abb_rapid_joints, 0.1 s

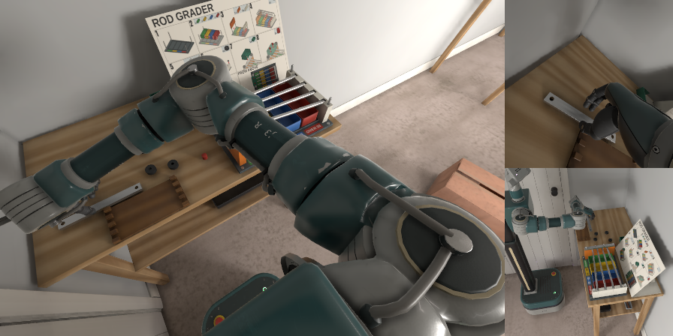R joints 83 -3 -103 88 -135 80 -81, 512 197 40, 0 0 -100, 100 2 0, 28, tips 15 26 124, 24 68 125, 6 68 125, -10 41 67, -21 39 60. Torso joints 638. Base. Head -32 59. Camera 112 -37 564, 44 -28 -85, -53 -85 0
MoveAbsJ [82.8,-2.6,-103.4,87.7,-134.6,80.2,-81.3], vmax, fine, tool0;
g_MoveTo 27.7;
Set_thumb [15.3,25.5,124.4];
Set_index [23.5,68.1,125.2];
Set_middle [6.0,68.4,125.4];
Set_ring [-9.8,40.5,66.6];
Set_little [-21.4,39.1,59.9];
Set_torso [637.7];
Set_base [0.0,0.0,0.0];
Set_head [-32.0,58.6];

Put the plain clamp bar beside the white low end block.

MoveAbsJ [82.4,-2.5,-103.1,87.8,-135.0,80.4,-81.4], vmax, fine, tool0;
g_MoveTo 27.9;
Set_thumb [15.4,25.2,124.4];
Set_index [23.5,68.0,125.7];
Set_middle [6.0,68.5,125.5];
Set_ring [-9.8,40.6,66.7];
Set_little [-21.0,39.2,60.2];
